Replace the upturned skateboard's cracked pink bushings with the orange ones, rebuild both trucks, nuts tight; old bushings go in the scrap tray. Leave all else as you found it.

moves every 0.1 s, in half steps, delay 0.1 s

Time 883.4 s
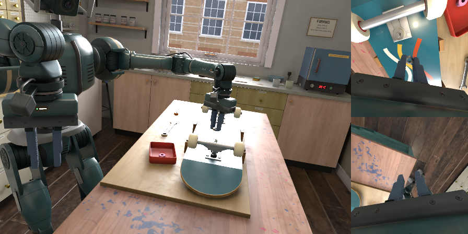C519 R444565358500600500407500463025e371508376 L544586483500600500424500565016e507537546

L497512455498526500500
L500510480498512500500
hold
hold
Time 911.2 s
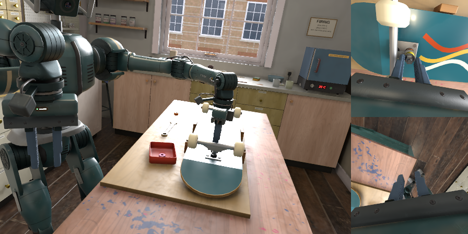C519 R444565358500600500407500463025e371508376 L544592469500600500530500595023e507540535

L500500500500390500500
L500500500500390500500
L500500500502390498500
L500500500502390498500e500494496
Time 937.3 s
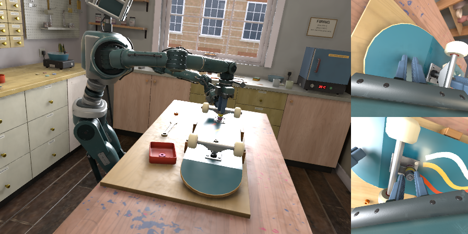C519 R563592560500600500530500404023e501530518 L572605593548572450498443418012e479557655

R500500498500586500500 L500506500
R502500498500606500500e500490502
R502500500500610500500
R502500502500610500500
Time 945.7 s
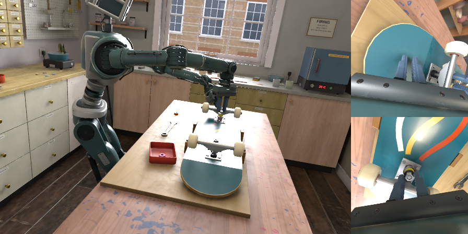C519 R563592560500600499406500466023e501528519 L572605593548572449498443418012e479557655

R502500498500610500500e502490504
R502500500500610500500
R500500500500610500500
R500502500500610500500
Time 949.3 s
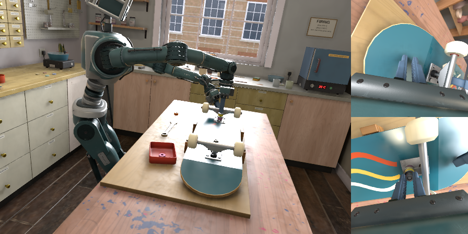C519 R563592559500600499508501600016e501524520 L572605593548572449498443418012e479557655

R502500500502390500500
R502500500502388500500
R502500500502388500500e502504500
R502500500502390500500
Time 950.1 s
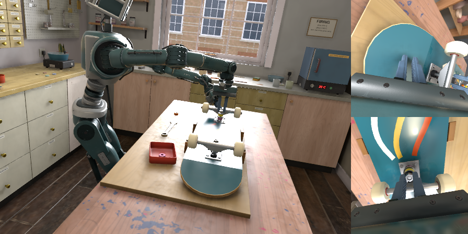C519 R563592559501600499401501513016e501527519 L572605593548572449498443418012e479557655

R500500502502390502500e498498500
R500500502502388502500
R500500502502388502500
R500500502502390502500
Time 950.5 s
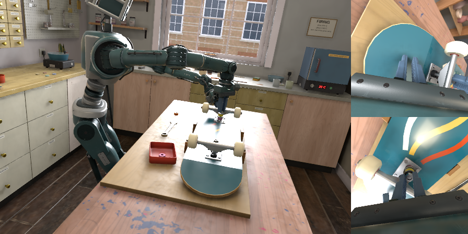C519 R563592559501600500428500430016e501528518 L572605593548572449498443418012e479557655

R500500502502390502500
R500500500502390502500
R500500500502398502500
R500500500500434502500
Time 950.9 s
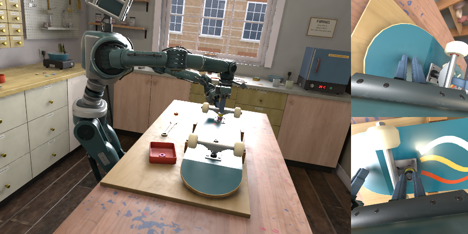C519 R563592559501600500491500400016e501530518 L572605593548572449498443418012e479557655

R500500500500474500500
hold
hold
R500500500500500500510
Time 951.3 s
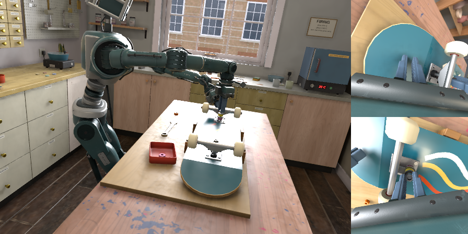C519 R563592559500600500530499405016e501530518 L572605593548572449498443418012e479557655

R500500500500500502507
hold
hold
R500502500500508500500
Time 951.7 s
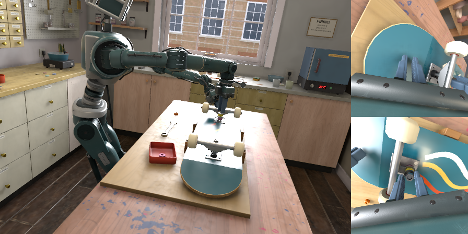C519 R563591560500600500530500405023e502530518 L572605593548572449498443418012e479557655

R500502500500546500500e498492500
R502502500500586500500
R502500500500606500500
R500500498500610500500
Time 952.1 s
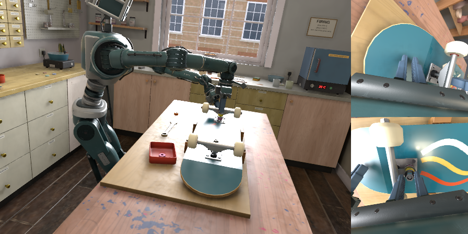C519 R563591560500600500498500400023e501529518 L572605593548572449498443418012e479557655

R500500498498610500500
R500502500498610500500
R502502502500610500500e500492502
R502500500500610500500
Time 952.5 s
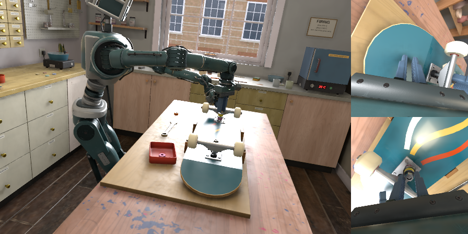C519 R563592560500600500421500439023e501529518 L572605593548572449498443418012e479557655

R502500500500610500500
R500502500500610500500
R500500500500610500500
R500500498498610500500e500486504
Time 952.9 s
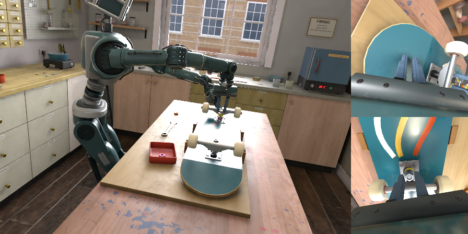C519 R563591560500600500401500515023e501527519 L572605593548572449498443418012e479557655

R500502500498610500500
R502500502500610500500
R502502500500610500500
R502500498500610500500
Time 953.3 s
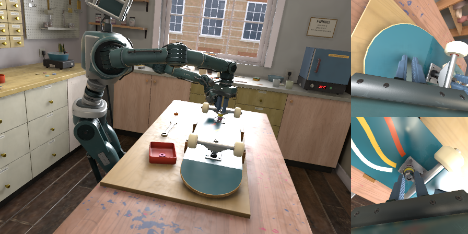C519 R563591560500600500442500582023e501525519 L572605593548572449498443418012e479557655

R500500500500610500500
R500500500500610500500
R500502500500610500500e501486506
R502502500500612500500
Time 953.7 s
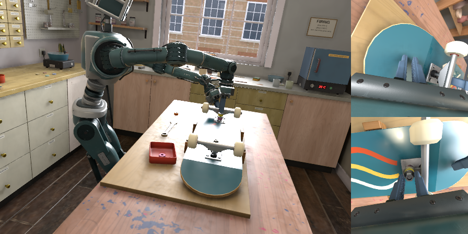C519 R563591560500600500509500600023e501525519 L572605593548572449498443418012e479557655

R502500500498612502500
R502500498500610502500
R500500500500610500500
R500502500500610500500
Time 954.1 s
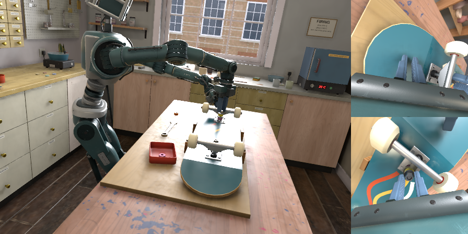C519 R563591559500600500584500554023e501522521 L572605593548572449498443418012e479557655

R500502500498610500500
R502500500498602500500
R500500500500566500500
hold
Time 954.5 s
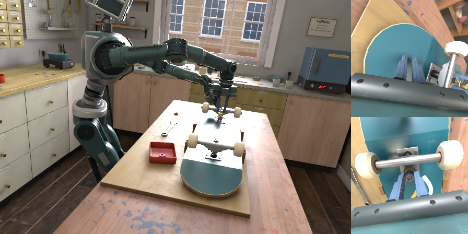C519 R563591560500600500598500482023e501521521 L572605593548572449498443418012e479557655

hold
hold
R502500500500500500477
hold
hold
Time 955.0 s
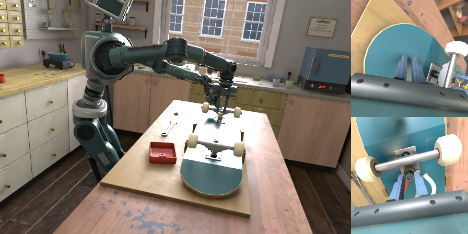C519 R563591560500600500597500478021e501520521 L572605593548572449498443418012e479557655

R500502500
R500502500500492502500
R500502500500454502500
R500502500500414500500e500502498
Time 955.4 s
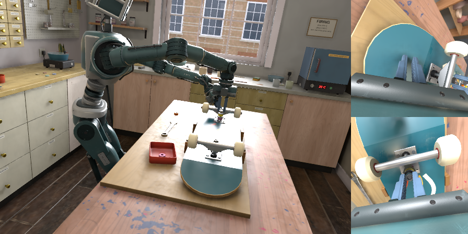C519 R563591560500600500598500480016e501521521 L572605593548572449498443418012e479557655

R500500500500394500500
R500500500500390500500
R500500500502390500500
R500500500502390500500
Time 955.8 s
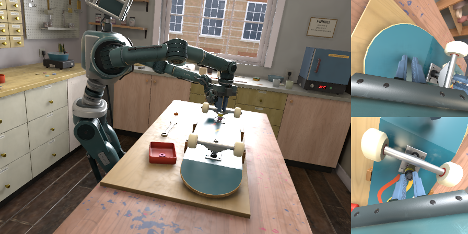C519 R563591559500600500588500547016e501522520 L572605593548572449498443418012e479557655

R500500500500388500500
R500500500502388500500
R500500500502390502500e500504500
R500500500500390502500
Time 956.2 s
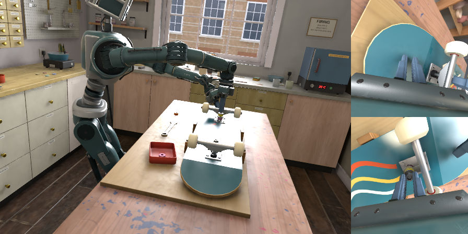C519 R563591559500600500526500597016e501524519 L572605593548572449498443418012e479557655

R500500500502388500500
R500500500502388500500
R500498500500390500500
R500498500500390502500
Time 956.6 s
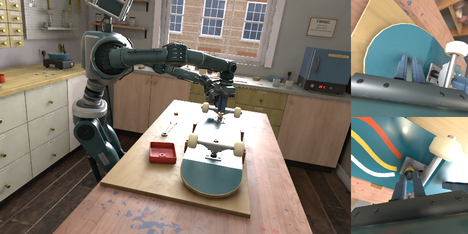C519 R563591559500600500448500585016e501525519 L572605593548572449498443418012e479557655

R500498500502390502500
R500498500502388500500e502500500
R500498500502388500500
R500498500502390502500
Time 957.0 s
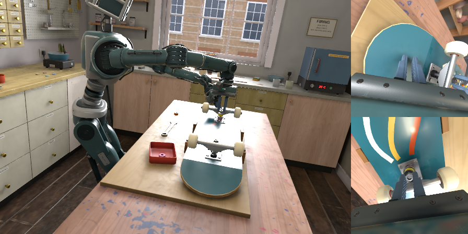C519 R563591559500600500402501522016e501527518 L572605593548572449498443418012e479557655

R500498500502390502500
R500498500502388500500
R500498500502388500500
R500498500502390502500
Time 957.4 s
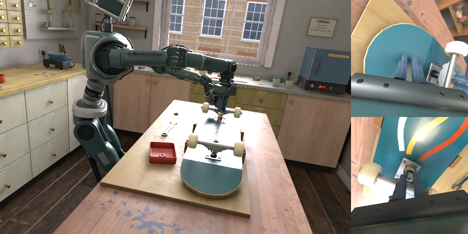C519 R563591559501600500417500444016e501528518 L572605593548572449498443418012e479557655

R500496500502390500500e500496500
R500496500502390500500
R500496500500388500500
R500496500500396500500
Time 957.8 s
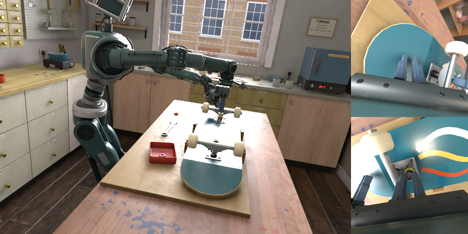C519 R563591559500600500473500404016e501528518 L572605593548572449498443418012e479557655

R500502500500434502500
hold
R500502500500496500500
hold
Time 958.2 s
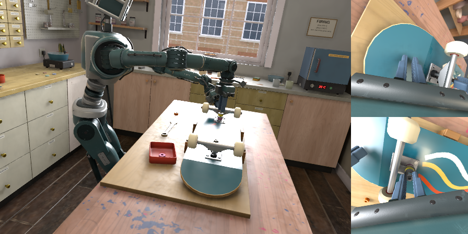C519 R563590559500600500532500405016e501529518 L572605593548572449498443418012e479557655

hold
R500488498500504500500
R499476494500510500500
R492474479500518500500
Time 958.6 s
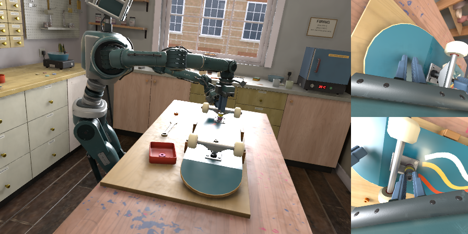C519 R563590559500600500531500405016e501529518 L572605593548572449498443418012e479557655

R485480460500528500500
R473490436500540502500
R467500420500548502500
R466506413500550500500
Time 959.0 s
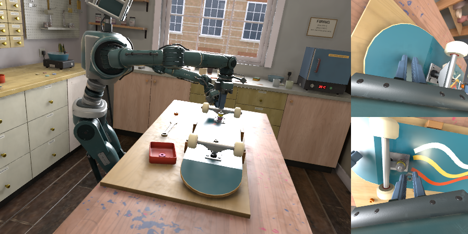C519 R560585551500600500512500401016e497527510 L572605593548572449498443418012e479557655

R467514420500548500500
R475536441500546500500
R484558462500544502500
R494572483498542502500e495514493
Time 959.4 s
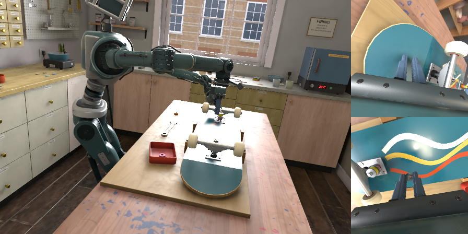C519 R553589535501600500476501403016e489529497 L572605593548572449498443418012e479557655

R499572494498538500500
R502556500500524500500
R502536500
R502516502
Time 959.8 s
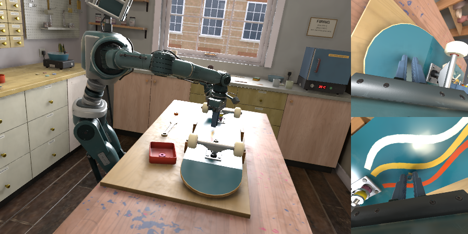C519 R552603533500600500452500412016e489533497 L572605593548572449498443418012e479557655

hold
R500504500500500500500
hold
R500504500500500500517
hold
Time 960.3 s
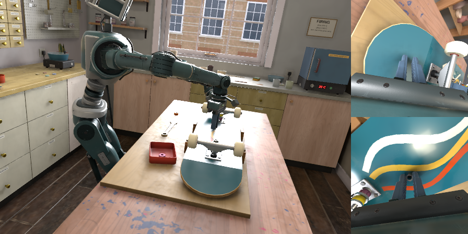C519 R552604533500600500451500413016e489533497 L572605593548571449498443418012e479557655

hold
hold
R500496500
R500484500500506500500
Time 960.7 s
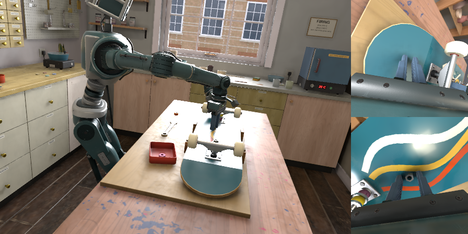C519 R552605533500600500451500413033e489533497 L572605593548572449498443418012e479557655

R502468500500516500500
R503452504500536500500
R505444511500556500500
R510444521500566500500
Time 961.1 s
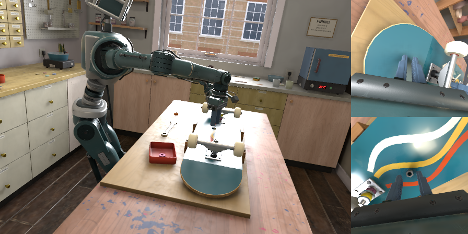C519 R552599533500600500440500420033e488531497 L572605593548572449498443418012e479557655

R514450532500568500500
R521462543500568502500
R524476551500568502500
R525488557498566500500e531482548
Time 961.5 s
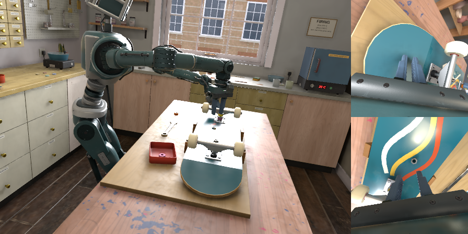C519 R555588540500600500409500458033e491528501 L572605593548572449498443418012e479557655

R525496559498566500500
R525500557500568500500
R524506555500566500500
R521510547500556500500
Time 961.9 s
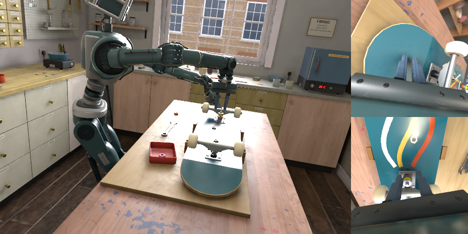C519 R559586550500600499400500499033e498525512 L572605593548572449498443418012e479557655

R516512536500544498500
R508510517500526498500
R503504504
hold
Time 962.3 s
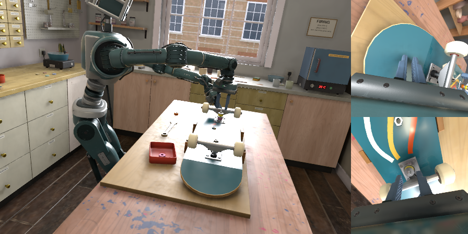C519 R563588560500600500407500538033e501526518 L572605593548572449498443418012e479557655

hold
R500510500
R500522498
R500532498
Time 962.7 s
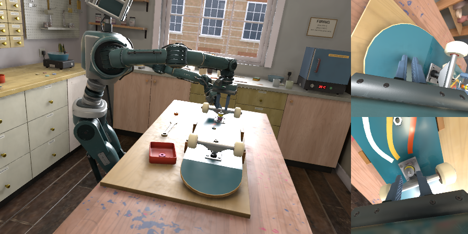C519 R563588560500600500407500538033e501526518 L572605593548572449498443418012e479557655

R502536498
R500530500
R500520500
R500510500
